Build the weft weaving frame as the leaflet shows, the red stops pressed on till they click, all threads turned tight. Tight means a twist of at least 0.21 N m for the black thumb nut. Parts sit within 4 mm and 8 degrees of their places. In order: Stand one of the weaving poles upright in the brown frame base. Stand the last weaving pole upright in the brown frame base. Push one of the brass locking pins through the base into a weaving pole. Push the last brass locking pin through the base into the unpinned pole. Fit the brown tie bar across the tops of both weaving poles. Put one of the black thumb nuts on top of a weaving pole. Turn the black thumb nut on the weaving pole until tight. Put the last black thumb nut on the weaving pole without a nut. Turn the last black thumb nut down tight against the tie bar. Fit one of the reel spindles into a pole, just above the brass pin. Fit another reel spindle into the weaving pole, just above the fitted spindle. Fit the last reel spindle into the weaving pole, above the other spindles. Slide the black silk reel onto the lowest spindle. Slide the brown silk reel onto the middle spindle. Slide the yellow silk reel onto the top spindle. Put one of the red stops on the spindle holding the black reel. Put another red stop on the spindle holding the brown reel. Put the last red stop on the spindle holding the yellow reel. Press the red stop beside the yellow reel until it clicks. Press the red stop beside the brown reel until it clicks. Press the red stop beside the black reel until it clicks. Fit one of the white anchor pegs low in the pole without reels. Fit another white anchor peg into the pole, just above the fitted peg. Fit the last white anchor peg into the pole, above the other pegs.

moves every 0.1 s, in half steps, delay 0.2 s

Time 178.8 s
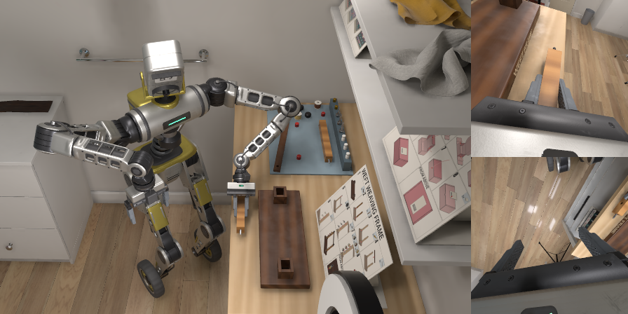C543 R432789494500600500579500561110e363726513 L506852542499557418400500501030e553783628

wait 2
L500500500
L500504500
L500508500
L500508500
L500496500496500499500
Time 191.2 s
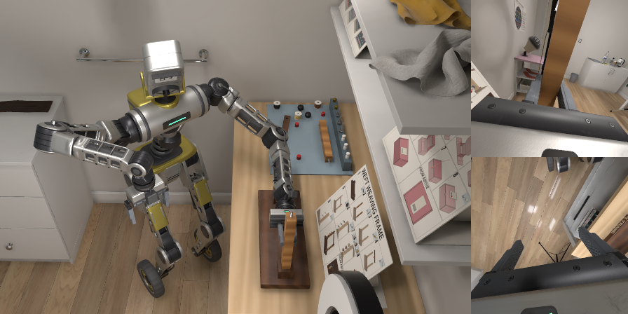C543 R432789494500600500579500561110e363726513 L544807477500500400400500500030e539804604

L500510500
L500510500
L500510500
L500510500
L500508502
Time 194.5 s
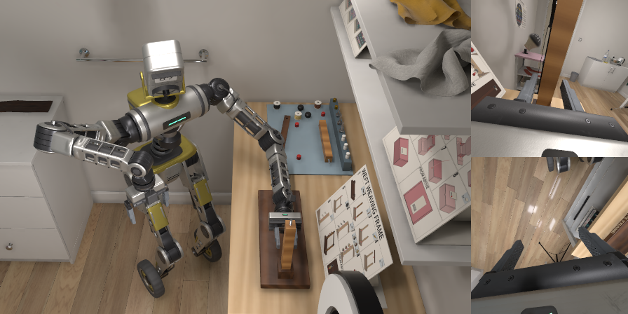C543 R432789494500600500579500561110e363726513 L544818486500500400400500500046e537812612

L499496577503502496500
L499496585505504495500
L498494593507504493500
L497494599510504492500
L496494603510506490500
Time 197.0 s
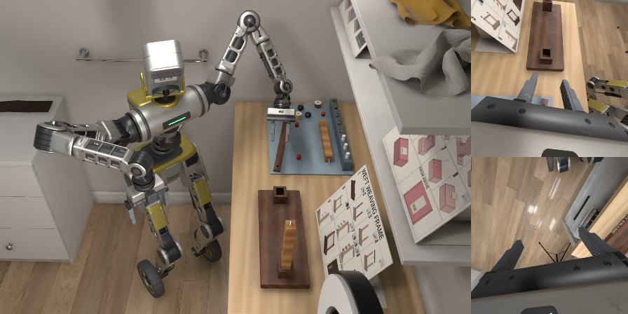C543 R432789494500600500579500561110e363726513 L544808604494570429402507516046e512717677

B501500501
B503500503
B505500505
hold
hold
hold
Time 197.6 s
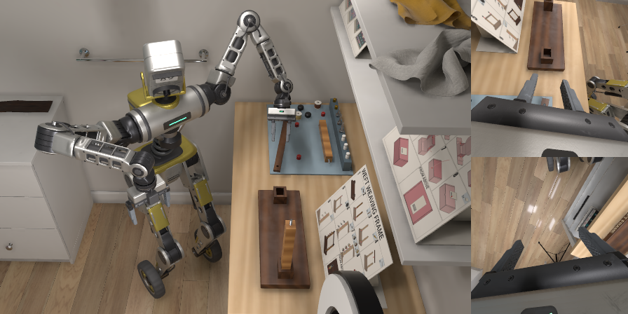C543 R434789493500600500578500562110e365726511 L545808604494571429401507515046e512716676

L503500505504500499506
L513504508509500497500
L522506516517498497500
L530508524525498496500e503476462
L540510527532498493500e505476458
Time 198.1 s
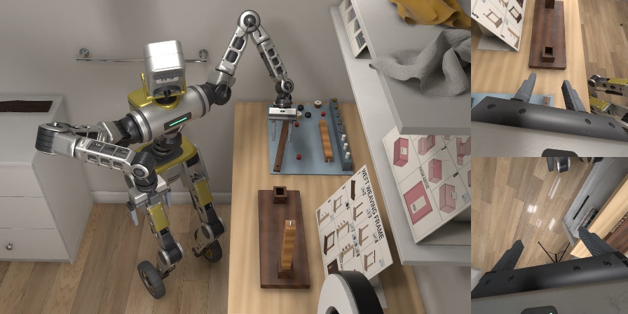C543 R434789493500600500578500562110e365726511 L547808605495574433401507515052e512714673

L545510532536498492500e508476453
L546510537538498492500e510482455
L548508537538496492500e514492466
L548510537538496492500e517498473
L548510539536496492500e519500471
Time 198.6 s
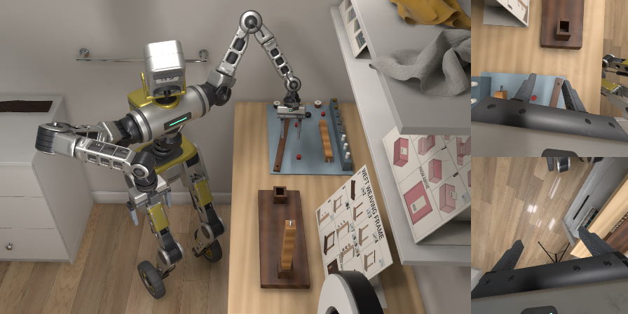C543 R434789493500600500578500562110e365726511 L558811614501592460402508516052e515709662

L549512543536494492500e522500467
L551512545536492490500e524502466
L553512546535490488500e525504464
L553512546535490488500e527508460
L555514548536490492500e535514461
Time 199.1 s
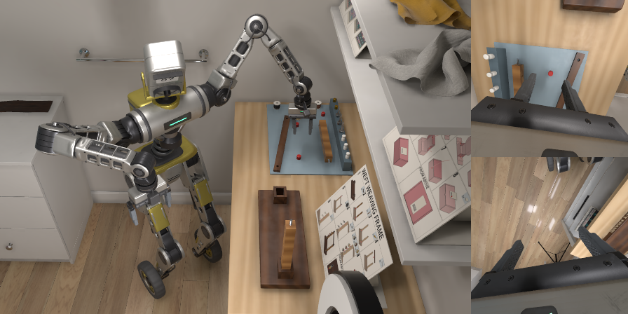C543 R434789493500600500578500562110e365726511 L572814626510599494401510513052e521710653

L556520552536490494500e542524467
L559528557533490498500e553542485
L563536560532490504500e562562503
L566544564531490509500e570582508
L564550564530490511500e566588493
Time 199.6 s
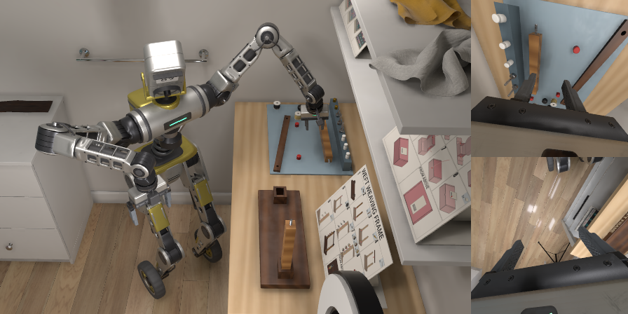C543 R434789493500600500578500562110e365726511 L588820640513595527401511508052e535720648

L553552556525492510500e554578479
L539548541517494509500
L522538524511496504500
L510526510
L504512503500500500500
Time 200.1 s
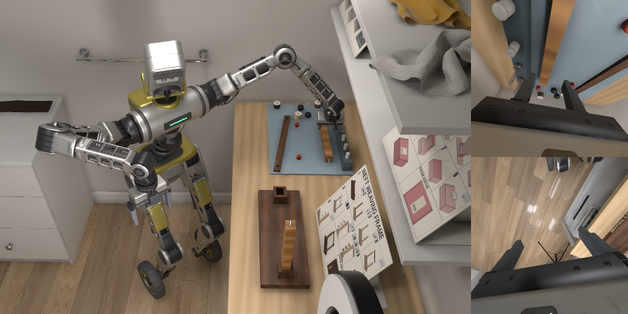C543 R434789493500600500578500562110e365726511 L602833655500587549400500500052e549740644

hold
hold
hold
hold
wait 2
L500504500
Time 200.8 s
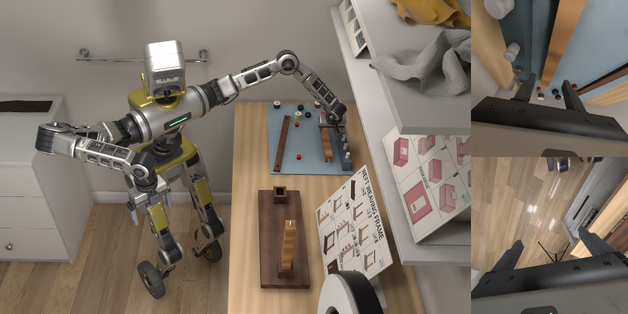C543 R434789493500600500578500562110e365726511 L602835656500587550400500500052e549741644

L500510500
L500520500
L502528502
L501536504
L499540504
L499544504500502500500
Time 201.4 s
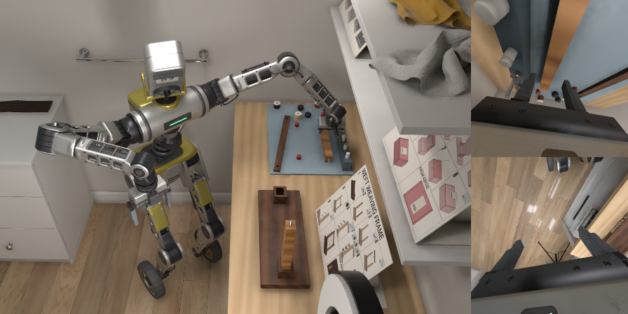C543 R434789493500600500578500562110e365726511 L602839656500587550400500500052e550744643

L501544504
L501538504
L500530502
L500520502
L500512500
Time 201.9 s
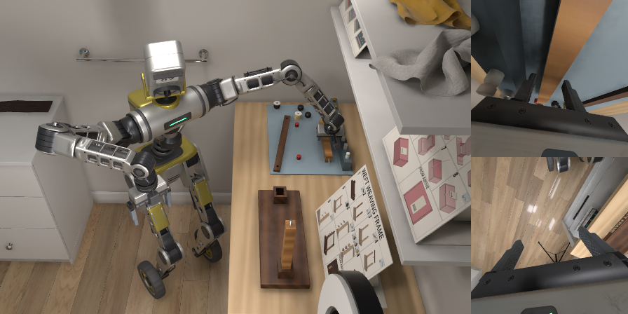C543 R434789493500600500578500562110e365726511 L602851658500587550400500501052e553752642

L500506500
hold
hold
L500500500500500500460
L500500500500500500460
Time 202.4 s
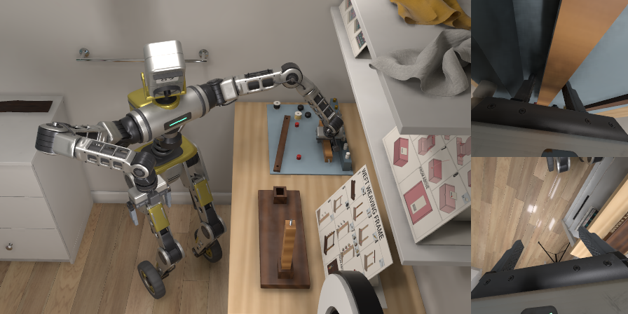C543 R434789493500600500578500562110e365726511 L602854658500587550400500501052e554754641

L500500500500500500463
hold
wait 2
L500492500
L500482500
L500464500
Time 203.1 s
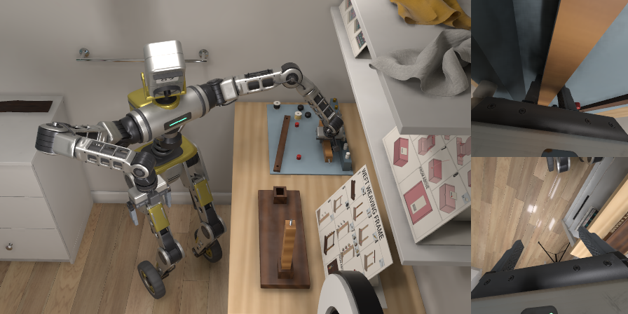C543 R434789493500600500578500562110e365726511 L602854658500587550400500501030e553754642

L498448500
L497436495498500500500
L492432488496500501500
L482438473487500502500
L473448457482500501500
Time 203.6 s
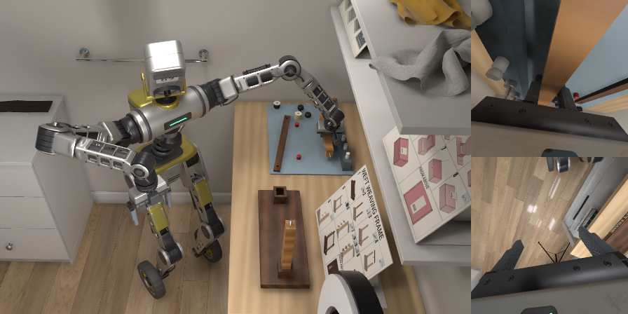C543 R434789493500600500578500562110e365726511 L602841657501588548400500501030e550743646

L463456443473500501500
L457462430467500502500
L454466425465500502500e468464535
L453468423465498502500
L453466423463498502500
